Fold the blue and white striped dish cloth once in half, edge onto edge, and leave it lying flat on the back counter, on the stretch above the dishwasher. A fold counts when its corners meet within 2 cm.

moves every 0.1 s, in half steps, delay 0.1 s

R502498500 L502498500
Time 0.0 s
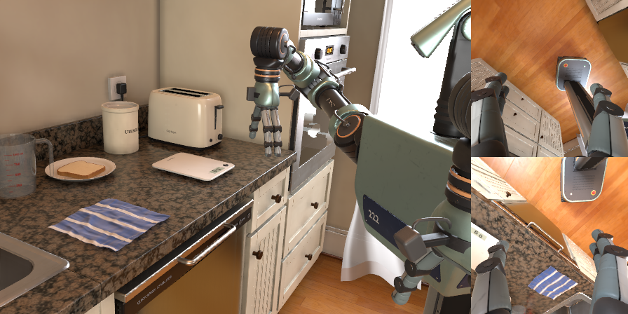C518 R526571510500600500528500404126t500425646i512574647m488574647e566543571 L562571343500600500473500596126t500575645i512426647m488426647e640500337

R502494500e500496500 L502494500
R502484500e500486500 L502484500e500486498
R502470500e498472500 L502470500e500472498
R502456500e512444499 L502456500e500460502
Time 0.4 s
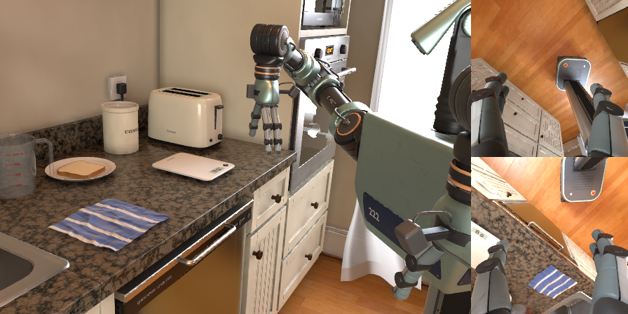C518 R526568510501600500528500404126t500425646i512574647m488574647e566539571 L562567343500600500473500596126t500575645i512426647m488426647e640497337

R502444498e534410492 L502446500e502452508
R504446498e526420493 L504448500e502454506
R504452498e510444497 L504452498e500456502
R502456500e500460500 L502458500e500458500
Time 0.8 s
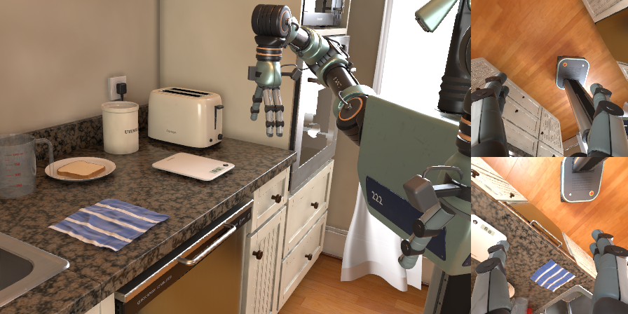C518 R526557510501600500528500404126t500425646i512574647m488574647e571523570 L562556342500600500473500596126t500575645i512426647m488426647e641486338

R500460500e496464502 L500460500e500460498
R500458500e498460500 L502458500e500458500
R502458500e500460500 L502458500e500458500
R504458500e500460500 L504458500e500460500
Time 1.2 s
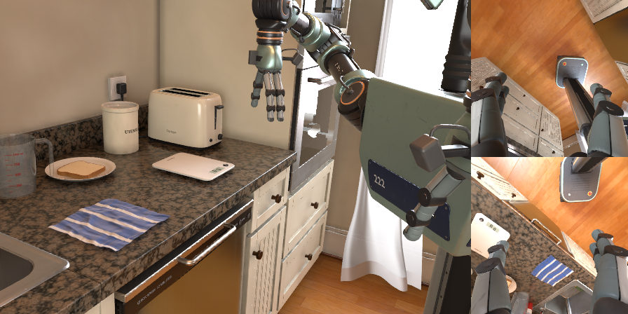C518 R526548510501600500528500404126t500425646i512574647m488574647e571514570 L562547343500600500473500596126t500575645i512426647m488426647e641478338

R502460498e496464502 L504462500e500462498
R502466500e476490507 L502466500e499462490
R502478500e461518510 L500478500e499472488
Re476518505
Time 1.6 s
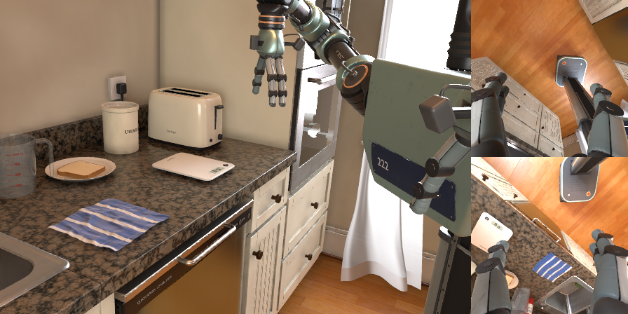C518 R526541510501600500528500404126t500425646i512574647m488574647e567512571 L562541343500600500473500596126t500575645i512426647m488426647e640470337

hold
hold
hold
hold
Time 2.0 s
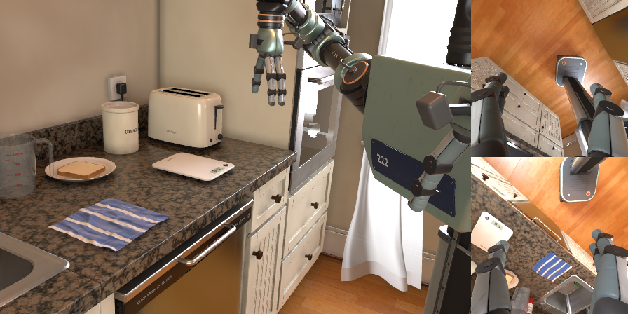C518 R526541510501600500528500404126t500425646i512574647m488574647e566513571 L562541343500600500473500596126t500575645i512426647m488426647e640470337

hold
R502500496498498500500
R503502488494494498500
R505504480490488495500
